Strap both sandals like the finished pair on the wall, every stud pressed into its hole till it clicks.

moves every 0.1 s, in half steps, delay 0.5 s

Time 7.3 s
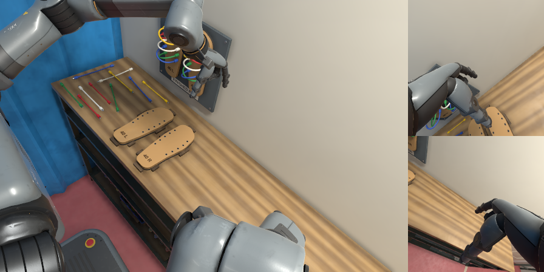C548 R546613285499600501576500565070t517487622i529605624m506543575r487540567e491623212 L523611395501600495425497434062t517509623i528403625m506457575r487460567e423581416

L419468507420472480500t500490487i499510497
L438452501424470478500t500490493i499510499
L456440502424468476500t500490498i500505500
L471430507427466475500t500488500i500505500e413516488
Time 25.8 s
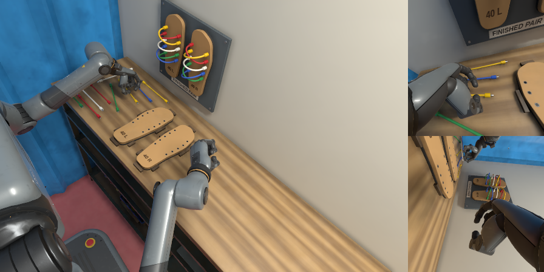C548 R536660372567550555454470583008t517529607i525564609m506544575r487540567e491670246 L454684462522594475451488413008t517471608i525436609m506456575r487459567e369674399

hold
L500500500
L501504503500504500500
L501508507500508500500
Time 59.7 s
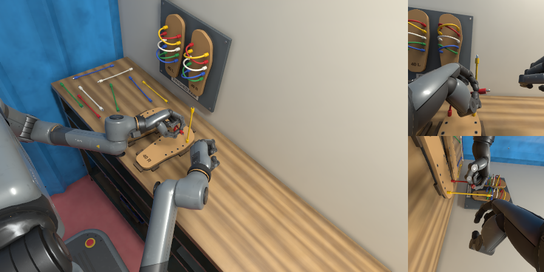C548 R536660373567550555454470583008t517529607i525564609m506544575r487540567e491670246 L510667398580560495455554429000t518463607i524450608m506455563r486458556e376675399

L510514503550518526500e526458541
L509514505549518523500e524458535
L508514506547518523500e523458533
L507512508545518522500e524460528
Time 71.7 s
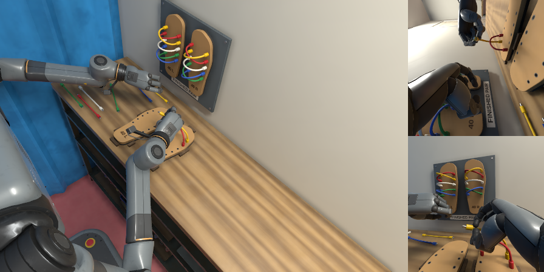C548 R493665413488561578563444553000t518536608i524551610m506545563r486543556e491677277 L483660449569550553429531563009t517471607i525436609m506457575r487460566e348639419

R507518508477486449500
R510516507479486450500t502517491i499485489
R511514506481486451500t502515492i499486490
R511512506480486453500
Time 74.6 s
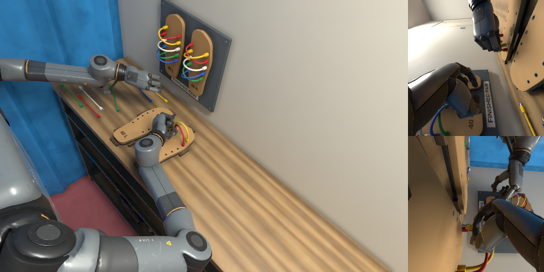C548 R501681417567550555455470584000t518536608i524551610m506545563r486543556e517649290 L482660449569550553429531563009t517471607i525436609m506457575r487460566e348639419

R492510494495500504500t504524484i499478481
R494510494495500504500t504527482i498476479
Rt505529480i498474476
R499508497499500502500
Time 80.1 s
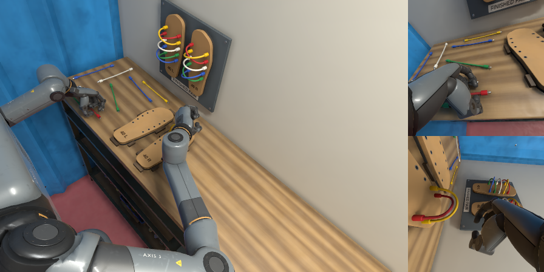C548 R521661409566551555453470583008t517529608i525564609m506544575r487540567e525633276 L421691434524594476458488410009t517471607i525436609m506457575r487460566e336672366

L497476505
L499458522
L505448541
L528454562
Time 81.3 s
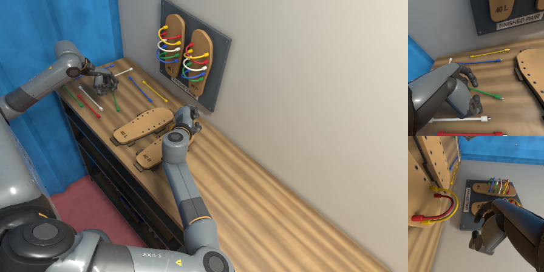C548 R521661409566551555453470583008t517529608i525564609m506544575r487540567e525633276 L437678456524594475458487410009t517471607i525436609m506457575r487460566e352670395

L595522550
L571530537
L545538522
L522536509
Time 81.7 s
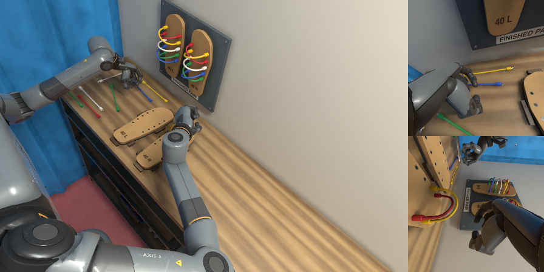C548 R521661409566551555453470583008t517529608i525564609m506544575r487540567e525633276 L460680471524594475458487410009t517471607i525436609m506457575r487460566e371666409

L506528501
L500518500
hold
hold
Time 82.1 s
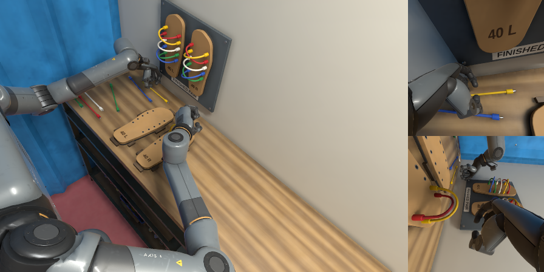C548 R521661409566551555453470583008t517529608i525564609m506544575r487540567e525633276 L476685480524594475458487410008t517471607i525437609m506457575r487460566e386662414

hold
L499500497
L497504496500498500500
L496506495
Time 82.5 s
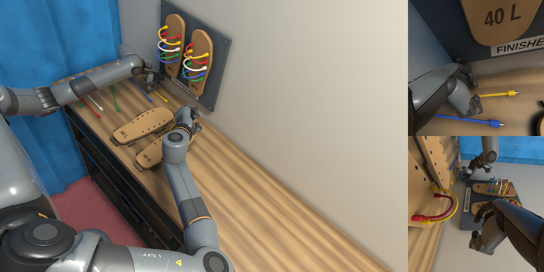C548 R521661409566551556453470583008t517529608i525564609m506544575r487540567e525633276 L477689480524594476458488410009t517471607i525436609m506457575r487460566e386663413

L497508494
L497508496
L498510499
L500512500
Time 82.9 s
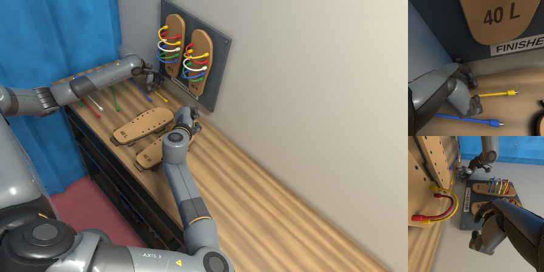C548 R521661409566551556453470583008t517529608i525564609m506544575r487540567e525633276 L476690480524594476459488410009t517471607i525436609m506457575r487460566e386663413

L501512498
L500512500
L500512500
L498498499
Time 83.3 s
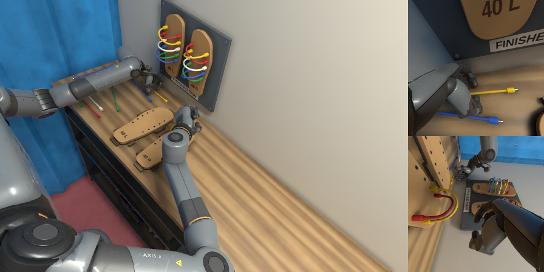C548 R521661409566551556453470583008t517529608i525564609m506544575r487540567e525633276 L476692479525594476459488410009t517471607i525436609m506457575r487460566e385664412

L498498499
hold
hold
hold
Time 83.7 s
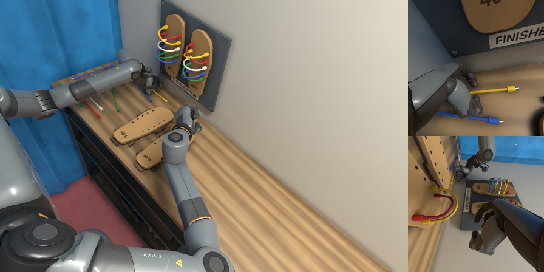C548 R521660408566551556453470583008t517529608i525564609m506544575r487540567e525633276 L476694479525594477459488410008t517471607i525437608m506457575r487460566e385665411

hold
L500502500t501499500i500502500
L500504500t500496500i499505500
hold
Li500505500
Lt500498500i499505500
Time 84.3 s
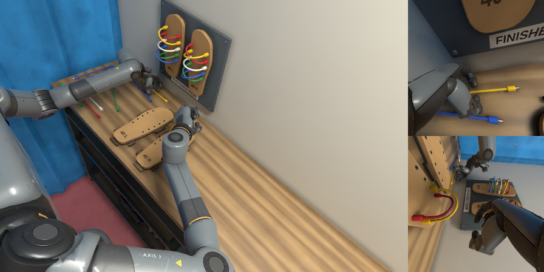C548 R521661409566551556453470583008t517529608i525564609m506544575r487540567e525633276 L476693479525594476459488410008t517471607i525436609m506457575r487460566e385665411

Lt500498500i499505500
Lt500497500i499505500
Lt500496500i499505500
Lt500496500i499504500
Lt500496500i499505499
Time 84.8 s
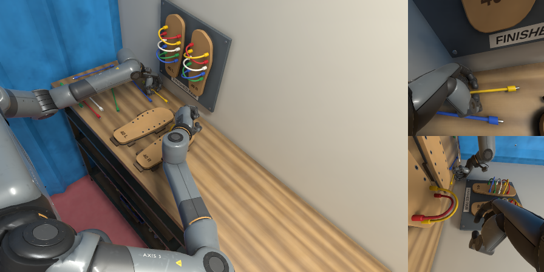C548 R521661409566551556453470583008t517529608i525564609m506544575r487540567e525633276 L476694479525594476459488410002t517468607i525442609m506457575r487460566e385665411

Lt500498500i500502499
Lt501489494i499510493m500500498r500500499
L500498500t504478487i499519484m500500497r500500497
L500492500t506471480i498525477m500500497
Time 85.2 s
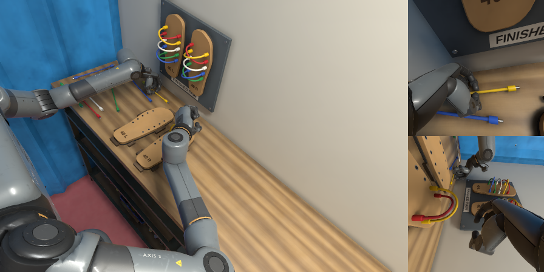C548 R521660408566551556453470583008t517529608i525564609m506544575r487540567e525633276 L476694479525594476459488410000t517465608i524448609m506457575r487460566e385665411

L502484501t505474482i498523479m500500497r500500497
L502478501t504477486i499520483m500500497r500500497
L500474500t503481489i499517487m500500497r500500497
L498474499t502485492i499514490m500500497r500500497
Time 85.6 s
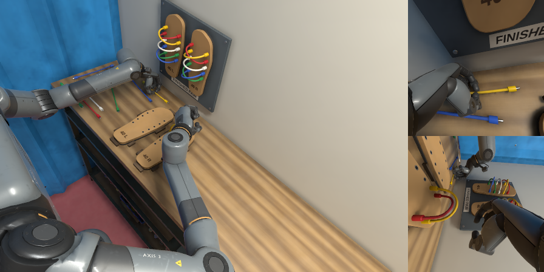C548 R521661408566551556453470583008t517529608i525564609m506544575r487540567e525633276 L476694479524594476459488410000t517464607i524449609m506457574r487460566e385665411

L500484500t502486493i499513491m500500497r500500497
Lm500500497
Lm500500497r500499498
Lm500500497
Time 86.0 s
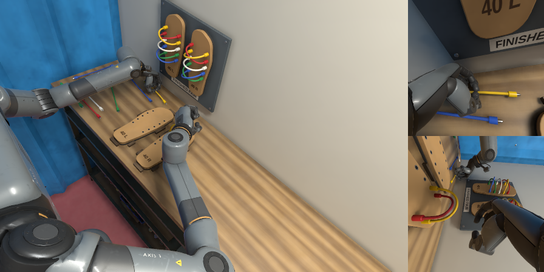C548 R521661409566551556453470583008t517529608i525564609m506544575r487540567e525633276 L476690479525594476459488410000t518463607i524449609m506457570r487460562e386664412

Lm500499498r500499499
L498496499r500499499
L491488495m500499499r500499499
L477482488r500499499
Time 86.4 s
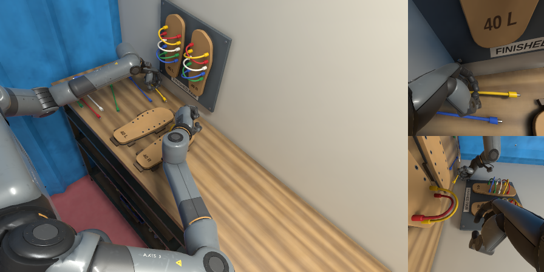C548 R521661409566551556453470583008t517529608i525564609m506544575r487540567e525633276 L476687479525594476459488410000t517463608i524449609m506456566r487460559e386663413

L450484476
L421490465
L401496468t502485492i499515490
L397502477t503482489i499517487
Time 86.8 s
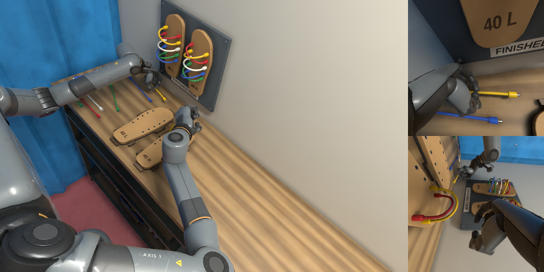C548 R521661409566551555453470583008t517529608i525564609m506544575r487540567e525633276 L476687479525594476459488410000t517463608i524449609m506456564r487458557e385663413

L419510491t504479487i499519484
L446518503t504476485i498521482
L475530505t504477486
L492536503500502500500t503481489i499518486m500499499r500499499
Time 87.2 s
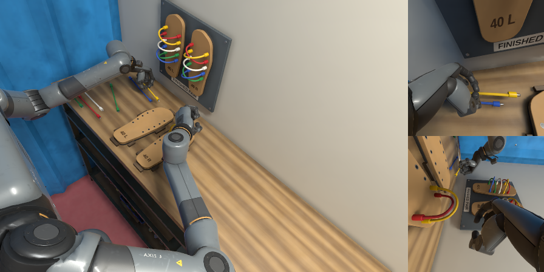C548 R521661409566551556453470583008t517529608i525564609m506544575r487540567e525633276 L463684473525594477459488409000t517463608i524449609m506455563r486457556e371667408

L498532499t502485492i499514490
L500520500t502486492
hold
L500502500m500501501r500500501
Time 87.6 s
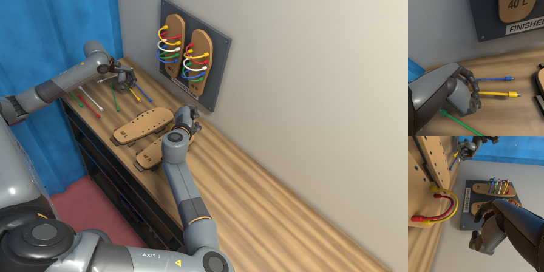C548 R521660409566551556453470583008t517529608i525564609m506544575r487540567e525633276 L447687472525594477459488409000t518463608i524450609m506455563r486457556e361669402

hold
hold
Lt502486493i499513491
Lt501492495i499506494m500500503r500502503
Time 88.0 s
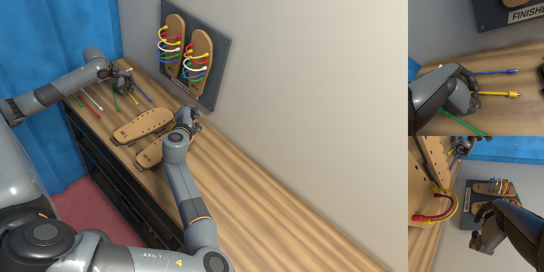C548 R521661409566551556453470583008t517529608i525564609m506544575r487540567e525633276 L447693472525594476458488410000t517463608i524450609m506454562r486457555e361670401

Lt500501498i500495498m500502507r500503506
Lt500507500i501488500m500501507r500503509
Lt500509501i501487501m500500506
Li501490501m500499506r500500505
Lt500503500i500497500
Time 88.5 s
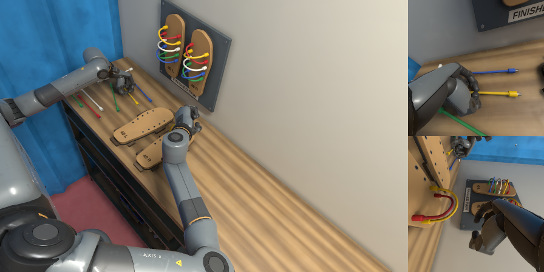C548 R521661409566551556453470583008t517529608i525564609m506544575r487540567e525633276 L447693472525594476458488410000t517463608i524449609m506455564r486457557e361670401

Lr500500501
hold
hold
hold
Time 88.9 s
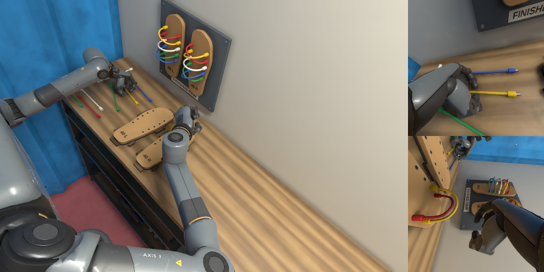C548 R521661409566551556453470583008t517529608i525564609m506544575r487540567e525633276 L447693472525594476458488410008t517471608i525436609m506456572r487460566e361670401

hold
L501498498
L501490498
L505478496
L513460484500504500500
L523450469499506502500
L534462457499508502500
L540486453500510500500
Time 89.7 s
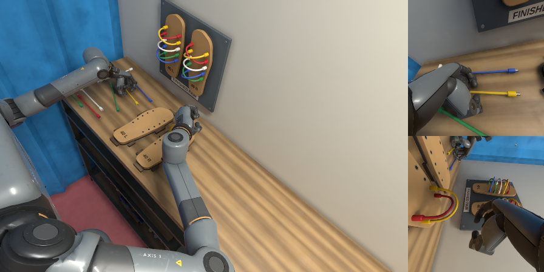C548 R521661409566551556453470583008t517529608i525564609m506544575r487540567e525633276 L447692471525594476458488410009t517471607i525436609m506456575r487460567e361670401

L535514464498508499500
L523532478498506499500
L510532489
L502522496
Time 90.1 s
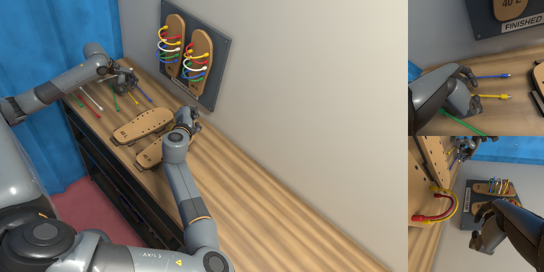C548 R521661409566551556453470583008t517529608i525564609m506544575r487540567e525633276 L451684467523594476456488411009t517471607i525436609m506456575r487460567e363669403

L500510500
hold
L500500500
hold
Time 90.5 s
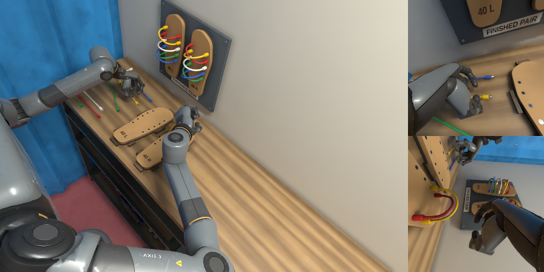C548 R521661409566551555453470583008t517529608i525564609m506544575r487540567e525633276 L457687460522594474451488414009t517471607i525436609m506456575r487460567e365671401

L497502501500502500500
L496504503500512500500
L496506503502520501500
L496508503502516501500
L499510502
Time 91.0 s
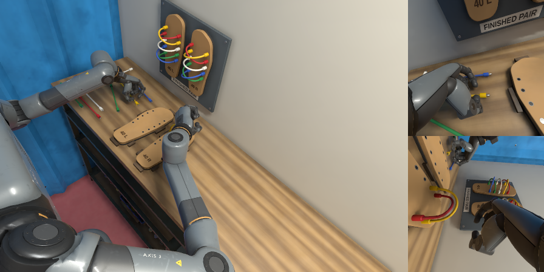C548 R521661409566551556453470583008t517529608i525564609m506544575r487540567e525633276 L457689460522594474451488414009t517471607i525436609m506456575r487460567e364671401

L500510500
L499512497
L498512499
L500512500
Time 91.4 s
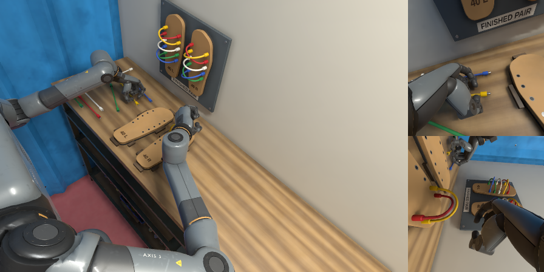C548 R521661409566551556453470583008t517529608i525564609m506544575r487540567e525633276 L456691460519594472443488419009t517471607i525436609m506456575r487460567e363670402

L500512500
L500500500
hold
L500500500i500500501
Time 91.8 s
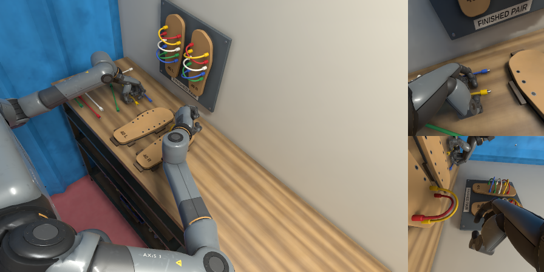C548 R521661409566551556453470583008t517529608i525564609m506544575r487540567e525633276 L456693460519594472442488420009t517471607i525436609m506456575r487460567e363671401

hold
Li500499501
hold
Lt500498500i500502500
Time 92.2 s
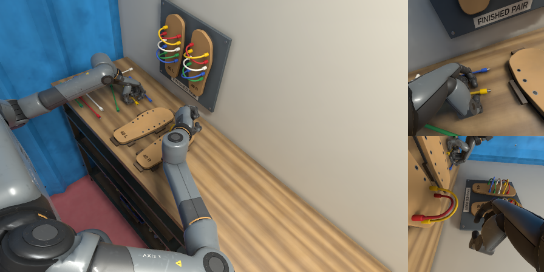C548 R521660408566551556453470583008t517529608i525564609m506544575r487540567e525633276 L456694460519594472442488420009t517471607i525437608m506456575r487460567e363671401

L501502498t500495500i500505500
L499504497
L499504497i500505500
Lt500498500i500504500
Li500504500
Lt500497500i500504500
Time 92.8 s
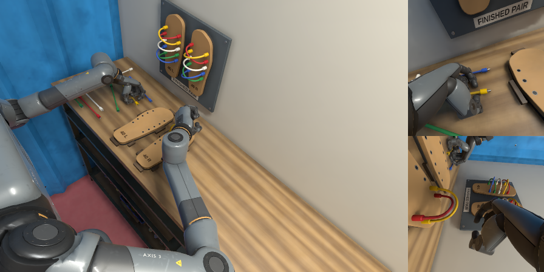C548 R521661409566551556453470583008t517529608i525564609m506544575r487540567e525633276 L456694460519594472442488420007t517470607i525437609m506456575r487460567e363671401

Lt500497501i500504501
Lt500496501i500504501
Lt500496500i500505500
Lt500500499i500501499
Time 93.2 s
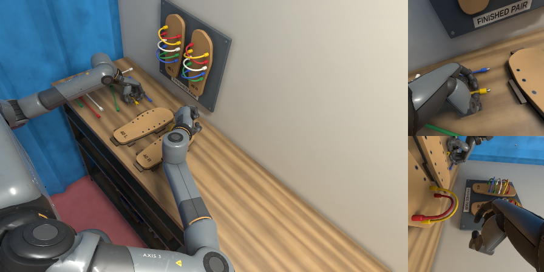C548 R521660409566551556453470583008t517529608i525564609m506544575r487540567e525633276 L456694460519594472442488420000t517466607i525444608m506456575r487460567e363671401

Lt501489494i499510493m500500498r500500498
Lt503479487i498519485m500500497r500500497
L500498500t505471481i498525478r500500497
L500492500m500500497r500500497
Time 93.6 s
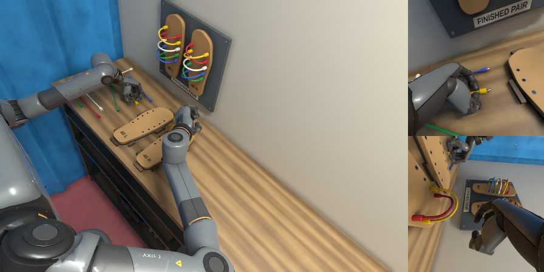C548 R521660408566551556453470583008t517529608i525564609m506544575r487540567e525633276 L456694460519594472442488420000t518464608i524447610m506456575r487460567e363671401

L500486500t504474482i498523480m500500497r500500497
L500480500t503477486i498520484m500500497r500500497
L500476500t502481489i498517487m500500497r500500497
L500474500t502485492i499514491m500500497r500500497
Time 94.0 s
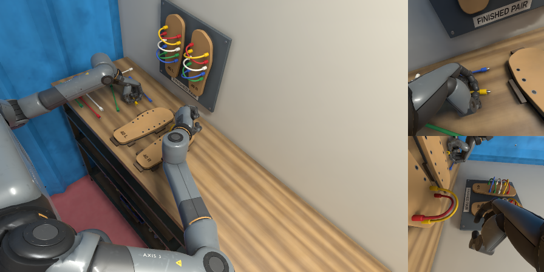C548 R521661409566551556453470583008t517529608i525564609m506544575r487540567e525633276 L456694460519594472442488420000t518463607i524449608m506456573r487460565e363671401

L500482500t501486493i499513492m500500497
Li499513491m500500497r500499497
Lm500500497
L500500500m500500497
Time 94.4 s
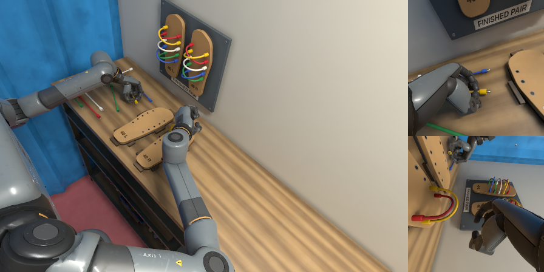C548 R521661409566551556453470583008t517529608i525564609m506544575r487540567e525633276 L456691460519594472442488420000t518462607i524449609m506456569r487460561e363670402

Lm500499498r500498499
hold
hold
hold
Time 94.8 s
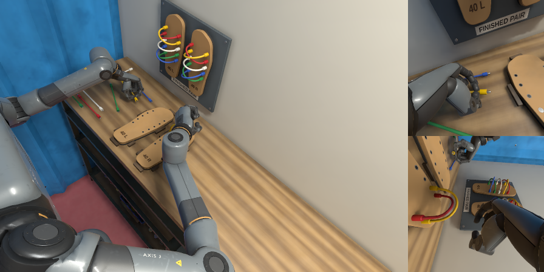C548 R521661409566551556453470583008t517529608i525564609m506544575r487540567e525633276 L456688460519594472442488420000t518463608i524449609m506456565r487459558e363669403

L498486499503504499500
L496472498505510498500
L492460494516522495500
L488454489526534493500
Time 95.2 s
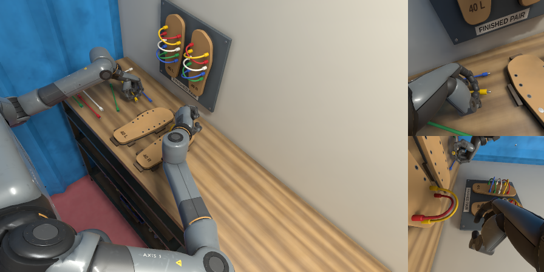C548 R521661409566551556453470583008t517529608i525564609m506544575r487540567e525633276 L456688460519594472442488420000t518463608i524449609m506455563r486457556e364669403

L485454485534544491500
L483458484542548488500
L484462483547550489500t502484492i499514490
L487462482549548489500t502482489i499517487
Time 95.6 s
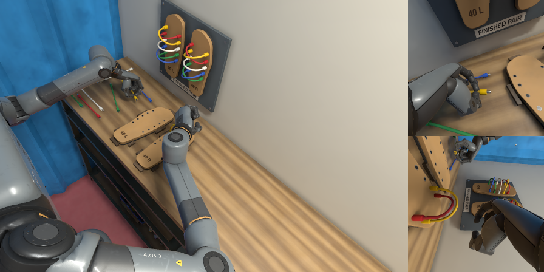C548 R521661409566551555453470583008t517529608i525564609m506544575r487540567e525633276 L456684460518595475437491423000t518463608i524449609m506455563r486457556e361668404

L492464480551546489500t503479487i499519485
L497468480551544489500t503477485i498521483
L504470480553542490500t504474483i498523480
L511474479556540489500t505472480i498525477
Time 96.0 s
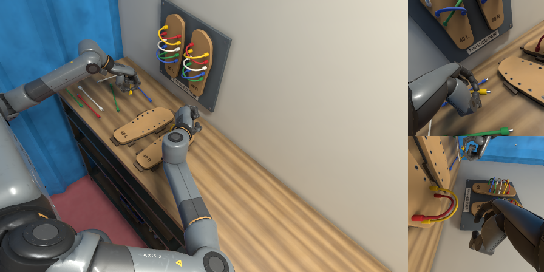C548 R521661409566551556453470583008t517529608i525564609m506544575r487540567e525633276 L452674457520598497415516449000t518463608i524449609m506455563r486457556e352666401

L522480475558536488500
L534486475559534486500
L554498474557530487500
L574510476549524488500
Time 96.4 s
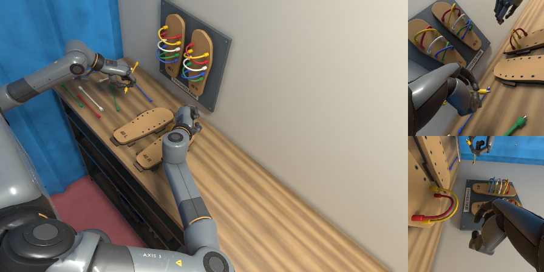C548 R521661409566551556453470583008t517529608i525564609m506544575r487540567e525633276 L452666454531591526407535491000t518462608i524449609m506455563r486457556e343663397

L585520480539516491500e551532507
L586526482528512494500e563538504
L569522485516508495500e554528504
L546516490508504497500
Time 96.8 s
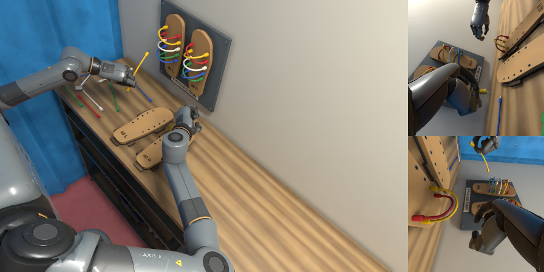C548 R521660409566551556453470583008t517529608i525564609m506544575r487540567e525633276 L458662449549570552413538532000t519462608i524449609m506455563r486457556e340663394

L521508495t504474482i498524479
L505502498t503478486i498521483m500500499r500499499
Lt502481489i499518487m500499498r500499498
Lt501485492i499515490
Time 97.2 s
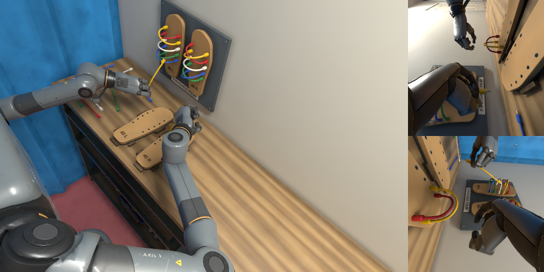C548 R521661409566551555453470583008t517529608i525564609m506544575r487540567e525633276 L477665445560551561420531552000t519462607i524449609m506455563r486457556e352670396

Lt501486493i499514491m500500499r500500499
Lt501486492m500501501r500500501
hold
hold
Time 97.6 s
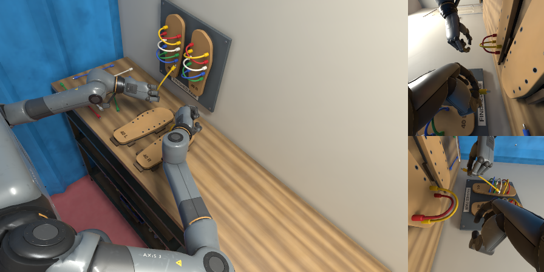C548 R521661409566551555453470583008t517529608i525564609m506544575r487540567e525633276 L481667444561550562421530553000t519462608i524449609m506455562r486457556e354671396

Lm500500501
hold
hold
hold
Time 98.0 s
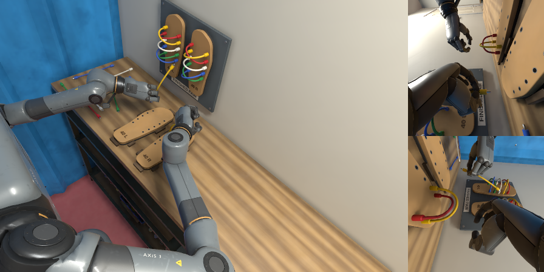C548 R521661409566551556453470583008t517529608i525564609m506544575r487540567e525633276 L481667444561550562421530553000t518462608i524449609m506455562r486457555e354671396

hold
hold
hold
hold
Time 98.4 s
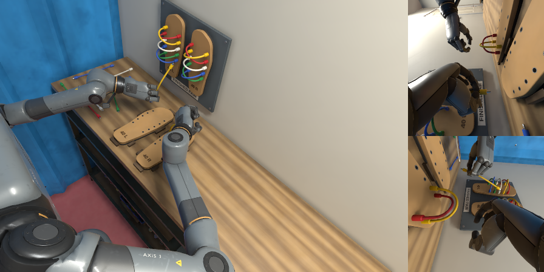C548 R521661409566551556453470583008t517529608i525564609m506544575r487540567e525633276 L481667444561550562421530553000t518462608i524449609m506455563r486456556e354671396

L500514500
L501532503501498498500
L501546503
L502548501
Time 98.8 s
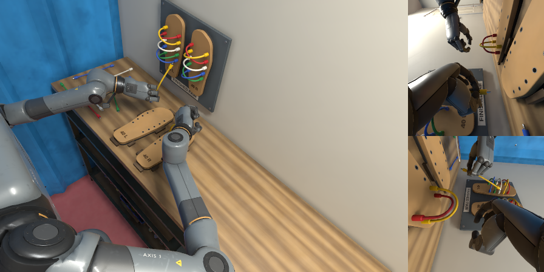C548 R521661409566551556453470583008t517529608i525564609m506544575r487540567e525633276 L481667444561550562421530553000t518462608i524449609m506455563r486456556e354671396

L500538500
L500522500
L500514500
L500510500
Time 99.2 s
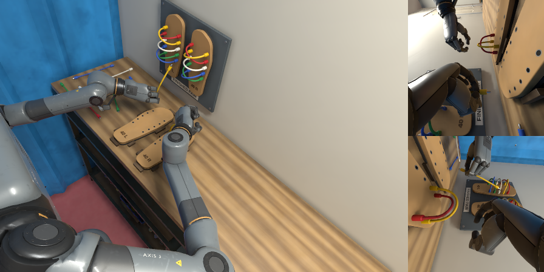C548 R521661409566551556453470583008t517529608i525564609m506544575r487540567e525633276 L481671445561549563421531552000t518462608i524449609m506455563r486456556e354672394

L500508500
L500508500
L500508500
L498508499
